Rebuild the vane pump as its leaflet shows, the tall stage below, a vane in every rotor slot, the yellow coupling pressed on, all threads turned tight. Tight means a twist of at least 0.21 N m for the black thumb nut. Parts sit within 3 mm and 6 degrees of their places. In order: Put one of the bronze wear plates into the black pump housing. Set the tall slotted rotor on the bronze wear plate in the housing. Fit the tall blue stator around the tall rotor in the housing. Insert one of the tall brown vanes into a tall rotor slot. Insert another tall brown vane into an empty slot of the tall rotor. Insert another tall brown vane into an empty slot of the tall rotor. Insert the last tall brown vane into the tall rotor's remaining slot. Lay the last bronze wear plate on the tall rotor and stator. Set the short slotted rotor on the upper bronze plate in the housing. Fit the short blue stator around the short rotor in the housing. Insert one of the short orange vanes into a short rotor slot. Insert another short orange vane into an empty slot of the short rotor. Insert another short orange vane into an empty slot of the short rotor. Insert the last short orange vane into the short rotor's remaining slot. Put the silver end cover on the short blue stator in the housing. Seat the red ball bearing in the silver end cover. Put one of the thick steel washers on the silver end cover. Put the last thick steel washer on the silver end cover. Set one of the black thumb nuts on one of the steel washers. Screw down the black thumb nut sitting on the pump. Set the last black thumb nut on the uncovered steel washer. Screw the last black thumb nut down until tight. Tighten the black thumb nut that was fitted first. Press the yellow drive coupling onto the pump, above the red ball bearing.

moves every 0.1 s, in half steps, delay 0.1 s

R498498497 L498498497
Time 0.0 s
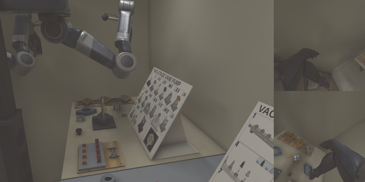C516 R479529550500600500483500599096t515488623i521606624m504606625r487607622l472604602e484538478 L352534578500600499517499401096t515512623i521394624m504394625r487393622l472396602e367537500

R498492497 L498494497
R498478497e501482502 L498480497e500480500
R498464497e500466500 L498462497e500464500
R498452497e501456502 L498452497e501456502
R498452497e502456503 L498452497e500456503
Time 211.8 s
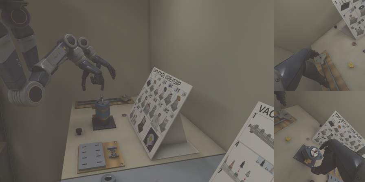C516 R446567504493600498597507523047t515505625i515589625m506543574r490540566l478539560e399555436 L449574578499600501402499478096t515510624i521397625m504395625r488395622l472398603e373558529

R528466398 L563566543506500498500t500499500i500498499m500502500r500501500l500501500
R526468399500500497500 L561568544506500498500i500497499
R524474399 L564570544504500499500i500497499r500501500l500501501
R517480397499500498500 L564568544506502498500m500501500r500501500
R511488393499500498500 L548552534
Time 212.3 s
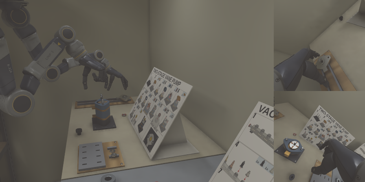C516 R454558477496600500597504523047t515505625i515589625m506543574r490540566l478539560e395558425 L467594591498600505402499479095t515509624i521401626m504397625r488396622l472398603e383553537

R505498391500500497500 L521522514
R496506390
R489512390500500497500
R487518394
R485522395
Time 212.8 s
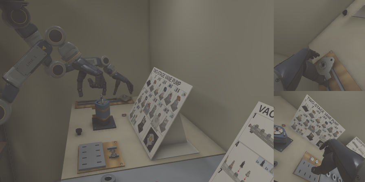C516 R455559447498600500597502523047t515505625i515589625m506543574r490540566l478539560e381560414 L474601595499600507402500480094t515509624i521401626m504397625r488397622l472399604e388550541

R484524397500502497500 L500500500501500502500
R484524397
R487518420499500498500
R492508463
R497502492
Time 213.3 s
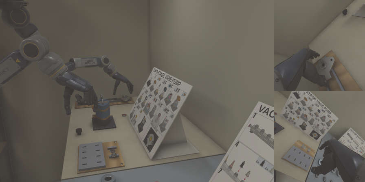C516 R451565420500600500597500523047t515505625i515589625m506543574r490540566l478539560e364558413 L474601595498600507402500480095t515509624i521401626m504397625r488397622l472399604e388550541

hold
hold
hold
hold
L496516498
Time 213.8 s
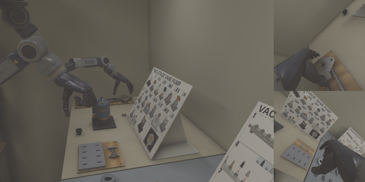C516 R451565419500600500597500523047t515505625i515589625m506543574r490540566l478539560e364558413 L474601596498600507402500480095t515509624i521400626m504397625r488397622l472399604e388550541

L497536500
L497538500
L498526501
L499514498
hold
